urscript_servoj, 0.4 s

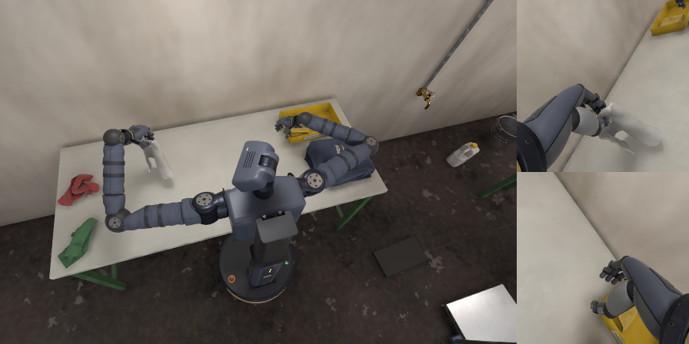R joints 107 75 -102 127 79 -59 31, 468 -251 1004, 0 0 -100, 90 43 0, 49, tips 15 15 124, 21 79 125, 4 79 125, -13 79 121, -28 82 109. L joints 72 87 -39 102 108 -80 -14, 458 418 1152, 9 -6 -99, -83 54 -11, 3, tips 14 -42 122, 21 -59 125, 4 -59 125, -13 -54 122, -27 -56 109. Torso joints 661. Base. Camera -368 184 2170, 47 -18 -87, -28 -96 5
servoj([1.8737, 1.3088, -1.7747, 2.2104, 1.3726, -1.0246, 0.5386]) # right
rq_move(124) # right
set_thumb([0.015, 0.015, 0.124]) # right
set_index([0.021, 0.079, 0.125]) # right
set_middle([0.004, 0.079, 0.125]) # right
set_ring([-0.013, 0.079, 0.121]) # right
set_little([-0.028, 0.082, 0.109]) # right
servoj([1.2540, 1.5115, -0.6791, 1.7744, 1.8808, -1.4049, -0.2468]) # left
rq_move(248) # left
set_thumb([0.014, -0.042, 0.122]) # left
set_index([0.021, -0.059, 0.125]) # left
set_middle([0.004, -0.059, 0.125]) # left
set_ring([-0.013, -0.054, 0.122]) # left
set_little([-0.027, -0.056, 0.109]) # left
set_torso([0.661])
set_base([0.000, 0.000, 0.0000])

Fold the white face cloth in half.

servoj([1.8737, 1.3094, -1.7747, 2.2104, 1.3734, -1.0241, 0.5378]) # right
set_ring([-0.013, 0.080, 0.121]) # right
set_little([-0.027, 0.081, 0.109]) # right
servoj([1.3260, 1.2880, -0.6811, 1.7824, 1.6736, -1.4478, -0.0206]) # left
rq_move(253) # left
set_thumb([0.017, -0.052, 0.118]) # left
set_index([0.020, -0.050, 0.122]) # left
set_middle([0.004, -0.055, 0.123]) # left
